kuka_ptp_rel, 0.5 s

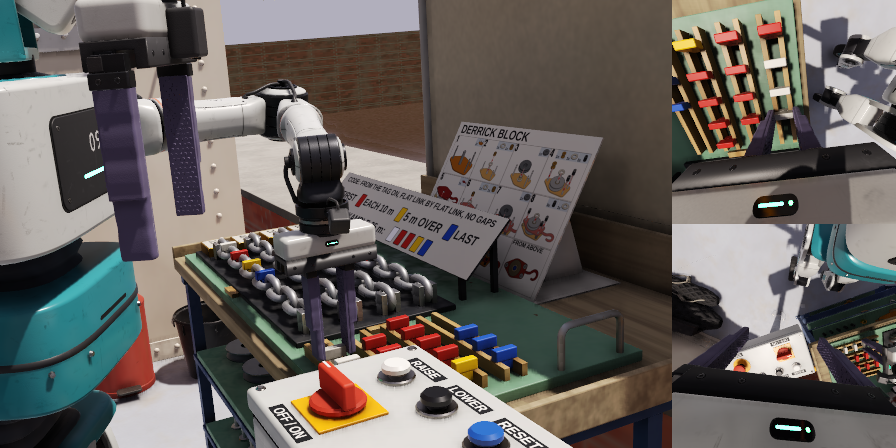R joints 143 58 -100 121 -47 105 -113, 289 -235 329, 0 0 -100, 0 100 0, 128. L joints 89 43 -98 120 -95 83 15, 373 152 51, 0 0 -100, -89 -46 0, 33. Torso joints 380. Base. Camera 470 -797 454, -8 97 -24, 99 7 -8

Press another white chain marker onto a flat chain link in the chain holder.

L: PTP_REL {A1 2.59, A2 0.71, A3 2.32, A4 0.69, A5 3.64, A6 2.57, A7 -0.37}
L: GRIP(23.1)
